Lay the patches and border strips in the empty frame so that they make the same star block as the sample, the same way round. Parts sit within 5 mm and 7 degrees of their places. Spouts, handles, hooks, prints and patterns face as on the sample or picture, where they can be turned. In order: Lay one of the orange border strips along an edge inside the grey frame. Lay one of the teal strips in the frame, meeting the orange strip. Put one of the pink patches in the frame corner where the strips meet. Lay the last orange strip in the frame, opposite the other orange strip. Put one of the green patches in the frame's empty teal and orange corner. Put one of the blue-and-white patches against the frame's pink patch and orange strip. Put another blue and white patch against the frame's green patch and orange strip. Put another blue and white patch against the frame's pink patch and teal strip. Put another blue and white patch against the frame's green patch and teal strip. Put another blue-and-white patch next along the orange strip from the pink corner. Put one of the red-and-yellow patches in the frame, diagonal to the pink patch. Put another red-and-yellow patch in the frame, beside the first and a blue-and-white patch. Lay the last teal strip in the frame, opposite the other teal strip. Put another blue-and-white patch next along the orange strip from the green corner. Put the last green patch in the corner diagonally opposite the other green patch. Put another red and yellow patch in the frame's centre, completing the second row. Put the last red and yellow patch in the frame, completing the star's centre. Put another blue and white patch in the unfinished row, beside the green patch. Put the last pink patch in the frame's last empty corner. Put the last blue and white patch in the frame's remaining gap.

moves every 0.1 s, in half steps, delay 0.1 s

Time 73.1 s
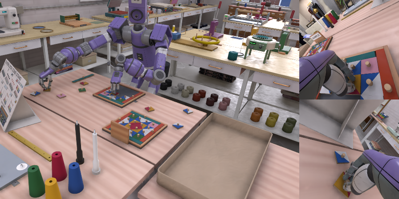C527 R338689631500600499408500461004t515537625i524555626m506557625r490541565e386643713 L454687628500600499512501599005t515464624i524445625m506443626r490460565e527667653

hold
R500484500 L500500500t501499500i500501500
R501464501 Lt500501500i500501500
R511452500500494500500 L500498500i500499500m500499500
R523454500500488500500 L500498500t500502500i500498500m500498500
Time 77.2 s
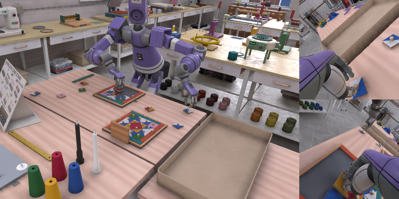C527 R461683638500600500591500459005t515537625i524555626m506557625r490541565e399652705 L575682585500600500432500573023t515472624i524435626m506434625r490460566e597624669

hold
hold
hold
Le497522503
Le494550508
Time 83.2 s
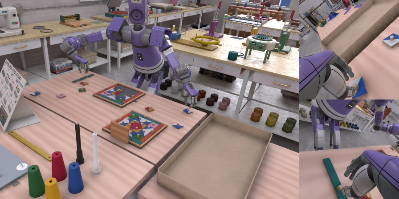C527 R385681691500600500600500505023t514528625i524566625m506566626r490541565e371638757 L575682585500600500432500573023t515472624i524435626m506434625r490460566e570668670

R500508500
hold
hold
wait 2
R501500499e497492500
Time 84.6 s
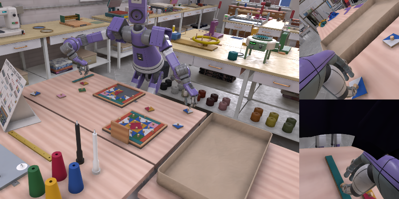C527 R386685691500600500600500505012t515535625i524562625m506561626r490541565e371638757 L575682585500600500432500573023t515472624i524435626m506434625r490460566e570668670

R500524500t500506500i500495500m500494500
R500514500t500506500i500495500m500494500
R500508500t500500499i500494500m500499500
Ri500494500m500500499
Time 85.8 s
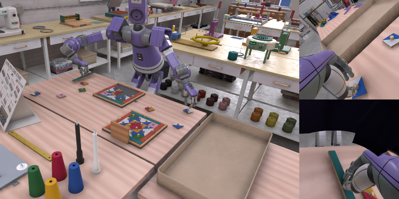C527 R386682690500600500600500504004t516538625i524556626m507557626r490541565e371638757 L575682585500600500432500573023t515472624i524435626m506434625r490460566e570668670

R545460480499522499500
R561478473499532499500
R574490469500538500500
R578496467500540500500
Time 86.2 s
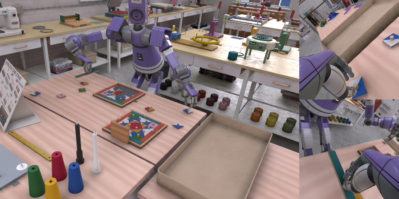C527 R398676685499600500599501483004t516538625i524556626m507557626r490541565e371637758 L575682585500600500432500573023t515472624i524435626m506434625r490460566e570668670

R579500466499540499500
R578500467499540499500e503506492
R578500467499540499500
R576500466499540499500
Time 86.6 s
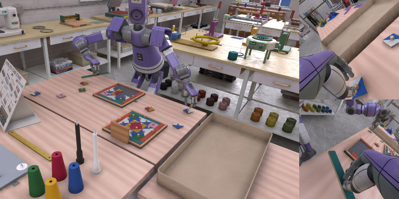C527 R415676678499600500589501455004t516538625i524556626m507557626r490541565e371639756 L575682585500600500432500573023t515472624i524435626m506434625r490460566e570668670

R576502466500538500500
R578500467500538500500
R579500466499540499500
R578500467499540499500
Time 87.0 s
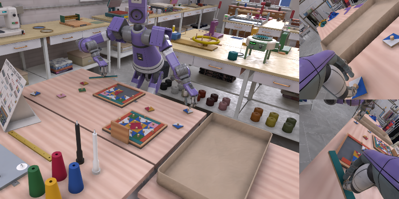C527 R431676671499600500573501432004t516538625i524556626m507557626r490541565e374645747 L575682585500600500432500573023t515472624i524435626m506434625r490460566e570668670

R578500467499540499500
R578500467500540500500
R578500467500540500500
R578498467499542499500
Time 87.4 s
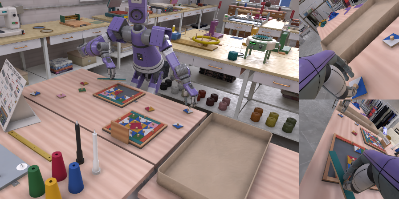C527 R449676664499600500548501412004t516538625i524556626m507557626r490541565e382653731 L575682585500600500432500573023t515472624i524435626m506434625r490460566e570668670

R576498466499540499500
R578500465500540500500e571526410
R576500466500540500500
R576500469500540500500
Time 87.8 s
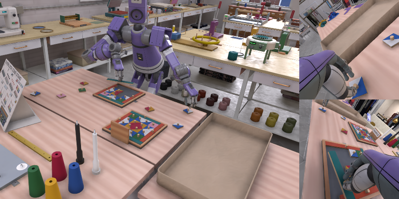C527 R464676658500600500524500403004t516538625i524556626m507557626r490541565e397659713 L575682585500600500432500573023t515472624i524435626m506434625r490460566e570668670

R565502475500534500500
R548508480499524501500e551498455
R528522489499514501500e516488476
R511532494e499496496
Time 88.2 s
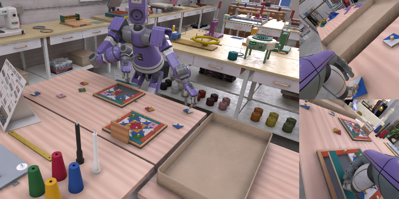C527 R475679653499600500505500400004t516538625i524556626m507557626r490541565e408659703 L575682585500600500432500573023t515472624i524435626m506434625r490460566e570668670

R503524497499502499500e497504506
hold
hold
hold
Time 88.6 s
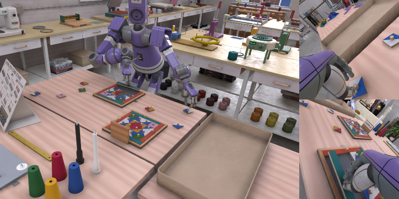C527 R475681653500600500504500400004t516538625i524556626m507557626r490541565e408660704 L575682585500600500432500573023t515472624i524435626m506434625r490460566e570668670

R501504501501496507500 L501516501t500497500i500504500m500503500
R503508503500494514500 L501530501t500494500i500506500m500505500
R503510503500494511500 L501532501i500506500m500505500
R501510501 L501524499t500495500i500506500m500506500
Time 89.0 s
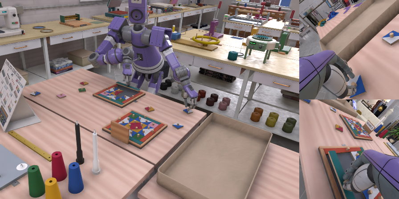C527 R475683653493600500508500400004t516538625i524556626m507557626r490541565e409659702 L576687586500600500432500573012t515467624i524440626m506439626r490460566e570670671

R500514500 L500514500t500495500i500506500m500506500
R500516500 L500508500i500506500m500506500
R500514503 L500502500t500495500i499507500m500506500
R500510503 Lt500499499i499502499m500501499
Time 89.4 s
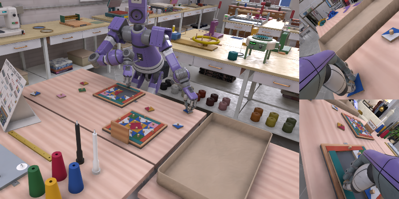C527 R475686654493600500508500400004t516538625i524556626m507557626r490541565e409660703 L576688585500600500432500573004t515464625i524446627m507445626r490460566e570670672

R500508503
R500508500 Lt500498499r500500499
hold
hold
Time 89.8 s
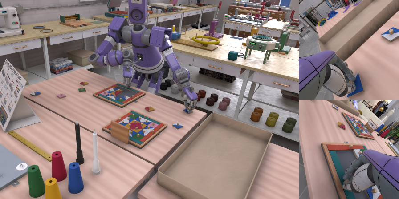C527 R475686654493600500508500400004t516538625i524556625m507557626r490541565e408661704 L575689586500600500432500573005t515465625i524445626m507444625r490460565e570670672

Rt499503499m500498499 L500484500
R500502500t500501500m500499500 L497466500
R499500501t500499500i500501500m500501500 L487454504500504500500
R499498501t500499500i500502500m500502500 L472454511500510500500
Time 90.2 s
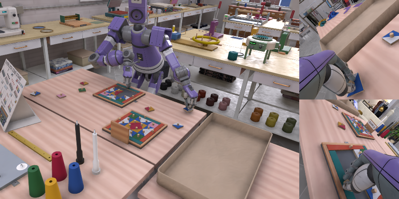C527 R475686654493600500508500400005t516537625i524556626m507557626r490541565e408661704 L574683586500600500432500574005t515464625i524445626m507444625r490460565e570669670

R500496500t500498500i500503500m500502500 L448466521500518500500
R500492500t500497500i500503500m500503500 L426478531500526500500
R500484500t500494500i500505500m500505500 L415492537500532500500
R497474500t500491499i500508500m500507499r500500501 L409498537500534500500
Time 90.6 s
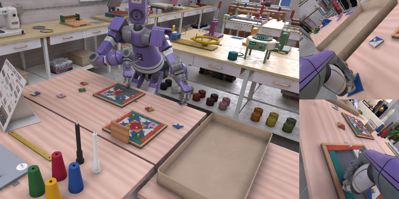C527 R475684654493600500508500400015t516532625i524562625m507562626r490541565e408660703 L558678593500600499449501586005t515464625i524445626m507444625r490460565e569671672

R486468497500504500500t500493499i500505500 L409502537500534500500
R467468493500508500500t500497499 L408502538501534501500
R438478489499512499500e459482516 L409500540503532500500
R412488483499516499500e443482534 L409500537501532501500
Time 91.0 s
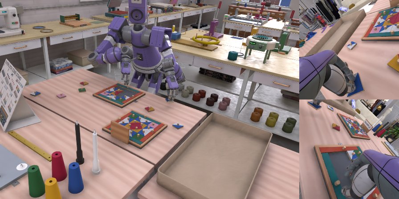C527 R468679653494600500503500400023t516528624i524566625m507566625r490541565e405657704 L542678600501600500468501595005t515464625i524445626m507444625r490460565e566674674

R394494479500520497500m500499500e438484545 L405500538501534501500
R390498480500522497500 L408500538500534500500
R390500480499522499500 L408500538500534500500
R390500480499522499500 L408500538501534501500
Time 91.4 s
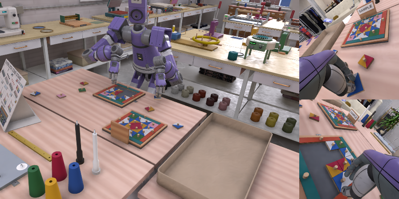C527 R446678648495600500488500401023t516528624i524566625m507566625r490541565e392655714 L522678608501600499492501600005t515464625i524445626m507444625r490460565e561677674

R391500479500522497500 L408500538501534501500
R388500479500522497500 L408500538501534501500
R391500479499522499500e465478541 L409500537500534500500
R393502480499522499500 L409500537500532500500
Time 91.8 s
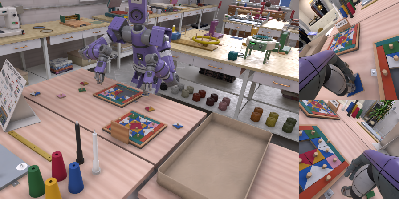C527 R420678643498600500470500404023t516528624i524566625m507566625r490541565e384651723 L500678616501600500520500598005t515464625i524445626m507444625r490460565e554678672

R391500479499522499500 L408500538501534501500
R393502480500522497500 L409500537501534501500
R409502483500518497500 L425504530500528503500
R431506487499514499500 L443508523499520501500
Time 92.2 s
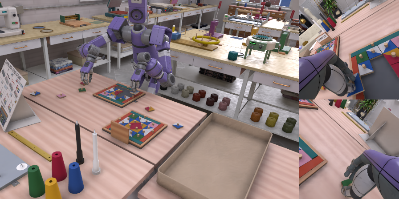C527 R402678640500600501458501409023t516528624i524566625m507566625r490541565e380648728 L484678623501600500539500592005t515464625i524445626m507444625r490460565e545679670

R462518493 L467520516500512500500
R483526497499504501500 L484528507
R494520500 L496522501501502501500
R499506499
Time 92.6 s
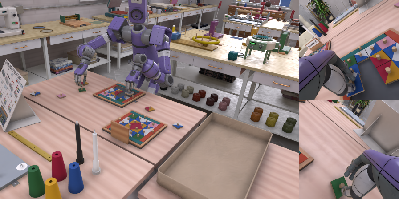C527 R396682639500600500455500411023t516528624i524566625m507566625r490541565e380649730 L480682625501600500544500590005t515464625i524445626m507444625r490460565e544680672

hold
L500500500
R500502500t499502500i500497500m500497500 L500502500
R500516500t499504500i500495500m500495500 L500506500503500497500
R501530499t500504500i500494500m500495500 L499510499504502496500
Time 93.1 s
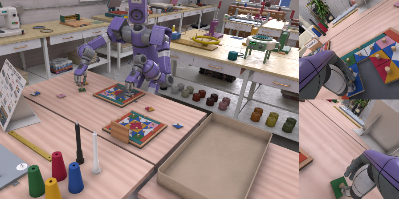C527 R396682638500600500455500411020t515529624i524564626m507564625r490541565e380650730 L480683625500600500544500590005t515464625i524445626m507444625r490460565e544680672

R501532499t500504500i500494500m500495500 L499512499504502496500
R500524500t500504500i500494500m500495500 L499516499
R500516500t500504500i500494500m500495500 L500514497
Rt500504500i500494500m500494500 L503510494
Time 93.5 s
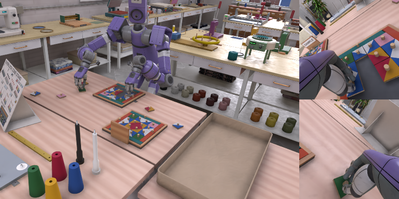C527 R396689638500600500455500411007t515534624i524556626m507557626r490541565e381652731 L480686625503600502545497589005t515464625i524445626m507444625r490460565e544680672

Rt500499500i500495500m500497500 L503508494
Rt500500499i499499499m500500499
L500504500
Rr500500499
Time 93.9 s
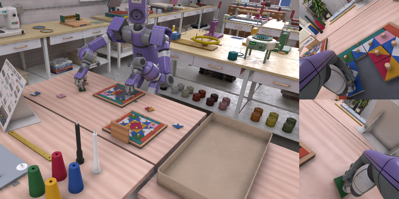C527 R396689638500600500455500411006t515534624i524553626m507555625r490541565e381652731 L480687624503600502545497589005t515464625i524445626m507444625r490460565e545681672

Rt500502500
hold
R500498500 Li500501500
R500482500e493488496 L500502500t500499500i500501500
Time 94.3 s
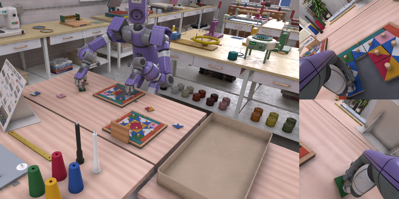C527 R396689638500600500455500411006t515534624i523554625m507556625r490541565e381652731 L480687624503600502545497589005t515465625i524446625m506444625r490460565e545681672

R500466500e490480493 L500500500t500501500i500499500m500499500
R510454501500498500500 Lt500501500i500498500m500498500
R524454504500494500500 L500498500t500502500i500497500m500497500
R544464510501488499500 L500496500t500503500i500497500m500497500
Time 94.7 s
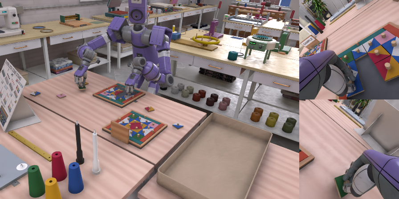C527 R397682639499600500456500410006t515534624i524554625m507556625r490541565e380648729 L480687624503600502545497589007t515466625i524444626m506443625r490460565e545681672

R561480516501484499500 L500492500t500506500i500493500m500495500
R571492517500482500500 L500482500t500506500i500491500m500493500r500500501
R575500518500480500500 L501472499i500493500
R575502518500480500500 L508466489500496500500
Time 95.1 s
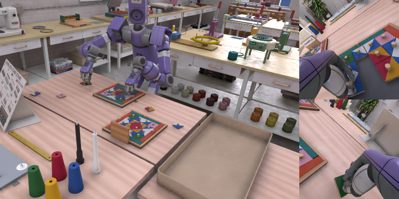C527 R410678642500600500466500406006t515534624i524554625m507556625r490541565e381649728 L480684624503600502545497589020t515472625i524436626m507436625r490460565e543680670

R575500518501480499500 L521466476500490500500
R575500518501480499500 L538476456499482501500
R574500517500482500500 L552486439497478500500
R575500518500480500500e514506480 L564494428497474500500
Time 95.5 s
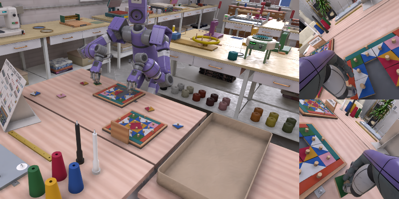C527 R428678646500600500482500402006t515534624i524554625m507556625r490541565e384652725 L487678616502600502535498594023t515473625i524434626m507434625r490460566e544677666

R576500520500480500500e514506477 L568498424497470500500
R575500518501480499500 L568500424499470501500
R575500518501480499500 L568500424499470501500
R576500517500480500500 L568500424497470500500
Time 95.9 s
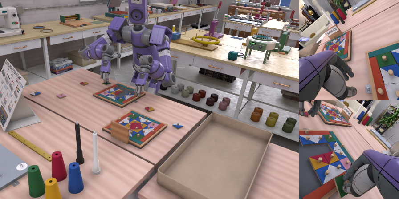C527 R444678650500600500497500400006t515534624i524554625m507556625r490541565e388654719 L501678599501600502514498599023t515473625i524434626m507434625r490460566e549674664

R571500517500482500500 L564502428497472500500
R561504516501484499500 L554504438497476500500
R545510511501488499500 L541506453497482500500
R528522508500492500500 L525516472497490500500
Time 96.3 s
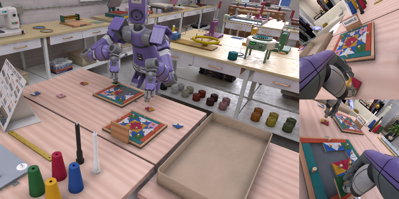C527 R455678653500600500507500400006t515534624i524554625m507556625r490541565e393657714 L512678588500600501498499600023t515473625i524434626m507434625r490460566e550671661

R514528503 L511524486
R504522501 L503520497500498500500
hold
hold
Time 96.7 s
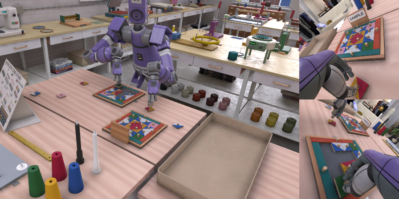C527 R458683654500600500509500400006t515534624i524554625m507556625r490541565e394659715 L515682585500600500494500600023t515473625i524434626m507434625r490460566e551672662

hold
hold
R500504497501498501500 L499516499t500495500i500503500m500502500
R500508497503496506500 L499530499t500493500i500506500m500504500
R500512497 L500534500t500493500m500504501
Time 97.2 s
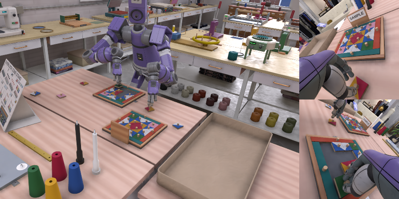C527 R458683654499600501510501401006t515534624i524554625m507556625r490541565e395659715 L514684585500600500494500600020t515470625i524436626m507435625r490460566e551673663

R501514499 L501526501t500494500i500506500m500505501
R499514501 L500514500t500494500i500506500m500505500
R497510503 L500506500t500494500i500506500m500506500
R496508501 Li500507500m500506500
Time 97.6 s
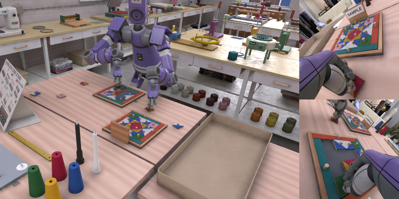C527 R458686654497600501511502401006t515534624i524554625m507556625r490541565e395659716 L514689585500600500494500600005t515463625i524444626m507442626r490460566e551674665

R499508501 Lt500497499i499502499m500501499
hold
Lr500500499
Lt501497499
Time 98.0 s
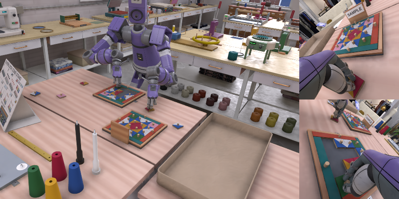C527 R458687654497600501511502401006t515534624i523554625m507556625r490541565e395660717 L514689585500600500494500600004t515462625i524444626m507442626r490460566e551674665

hold
L500498500
R500500500t500501500i500499500 L500482500
Rt500499500i500501500m500501500 L500466500
R500498500t500498500i500502500m500502500 L493456504500506500500
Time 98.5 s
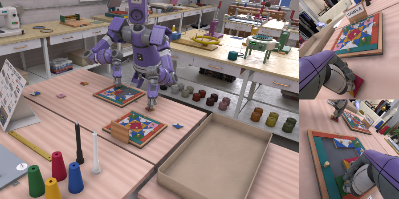C527 R458687654497600501511502401006t515534624i524554626m507556625r490541565e394660716 L514686585500600500494500600004t515462625i524444626m507442625r490460565e551673663

R500498500t500497500i500503500m500502500 L483454511500512500500
R500494500t500497500i500503500m500503500 L469464523500520500500
R500492500t500494500i500509500m500507500r500500501 L456480533500528500500
R500482500i500509500m500507500e497486489 L448492538500534500500
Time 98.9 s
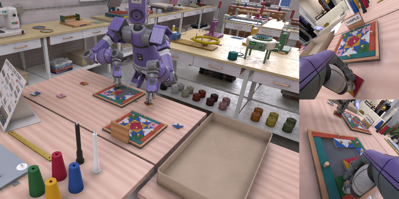C527 R458686654497600501511502401012t515531624i524558625m507559625r490541565e394659716 L510678588500600500505500600004t515462625i524444626m507442625r490460565e550672661

R497472500t500498500e494482489 L448498538500536500500
R486466503500496500500e484478499 L448500538500536500500
R467468507500490500500 L446500540501536501500
R438476511501482499500 L445500541501536501500
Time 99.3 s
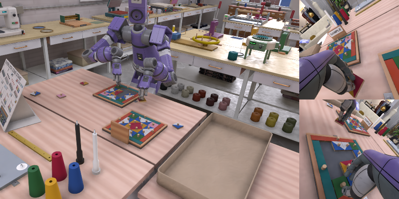C527 R456681654497600501513502401023t515528624i524566625m507565625r490541565e391655716 L499678596501600499530500595004t515462625i524444626m507442625r490460565e549673663

R415486517501476499500 L443500540500536500500
R402494521500472497500 L445500538500534500500
R397498524500470497500 L446500540501534501500
R393500523500470500500 L446500540501536501500
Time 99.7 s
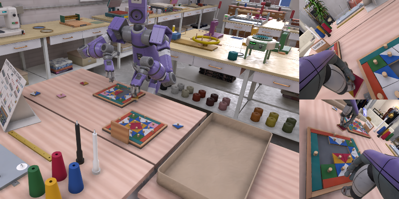C527 R438678658498600501530502405023t515528624i524566625m507565625r490541565e378648734 L487678604500600500553500585004t515462625i524444626m507442625r490460565e547674663

R394500521500472500500 L446500540500536500500
R394500521500470497500 L446500540500536500500
R395500523500470497500 L446500540500536500500
R393500523499470499500 L446500540501536501500
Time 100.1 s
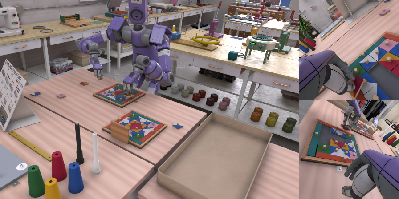C527 R416678662499600501550501413023t515528624i524566625m507565625r490541565e372639750 L476678613500600499573500568004t515462625i524444626m507442625r490460565e543674662

R397502521500470500500 L448500538501534501500
R415504517500474500500 L458504531501528501500
R436508513500480500500 L466510523500522500500
R463518508500488500500 L482520513500514500500
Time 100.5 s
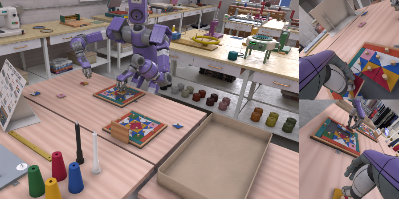C527 R396678666500600500566500424023t515528624i524566625m507565625r490541565e370636756 L466678620500600500587500549004t515462625i524444626m507442625r490460565e539674661

R483524506 L493528507
R496518501 L499522501
hold
R500502500
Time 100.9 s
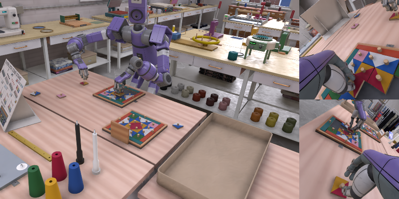C527 R393682667500600500568500427023t515528624i524566625m507565625r490541565e371637756 L464683621500600500589500546004t515462625i524444626m507442625r490460565e539675662

Re497492500
hold
hold
R501516499t500503500i500497500m500498500 L503504503499504499500
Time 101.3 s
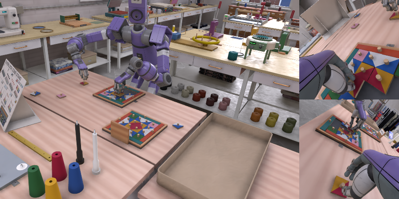C527 R392682667500600500568500427023t515528624i524566625m507565625r490541565e370636756 L464683621500600500589500546004t515462625i524444626m507442625r490460565e539675662

R501532499t500505500i500495500m500496500 L503508506499508499500
R500534500i500495500m500496500 L501514504500506497500
R500524500t500504500i500495500m500496500 L500516500
R500514500t500504500i500495500m500496500 L500514497
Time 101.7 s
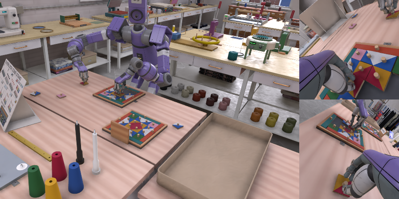C527 R393688667500600500568500427013t515533624i524560626m507561625r490541565e371638756 L464685622501600499591499542004t515462625i524444626m507442625r490460565e540675663

R500508500t500504500i500494500m500496500 L499510496
Rt500504500i500494500m500495500 L497508497
Rt500504500i500494500m500495500 L499506499
Rt500501500i500498500m499500500 L500504500
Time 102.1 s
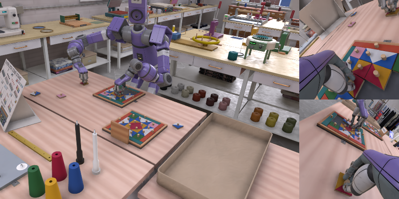C527 R393689667500600500568500427005t515536625i524555626m507556626r490541565e371639756 L464687621501600499591499542004t515462625i524444626m507442625r490460565e540676663

Ri499499499
Ri499500499r500500499
hold
R500498500 Lt500498500i500501500
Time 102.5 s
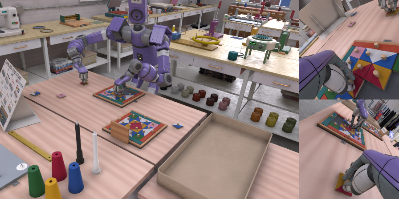C527 R393689667500600500568500427006t515536625i524555626m506557625r490541565e371639756 L464687621501600499591499542004t515462625i524444626m507442625r490460565e540676663

R500482500t501501499 Lt500499500
R501464499 L500500500t500501500i500499500m500499500
R507454496 Lt500501500i500498500m500498500
R516454493 L500498500t500502500i500497500m500497500
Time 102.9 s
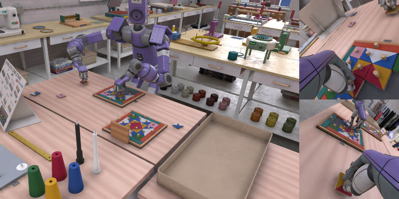C527 R393684667500600500568500427006t515536624i524555626m506557625r490541565e371637756 L464687621502600499591499542006t515463625i524443626m507441625r490460565e540676663

R531466486500498500500 L500496500t500503500i500497500m500497500
R544480479 L500492500t500507500i500495500m500495500
R551492477 L500482500t500508500i500493500m500494500r500500501
R552498476 L501472499t500506499m500496500
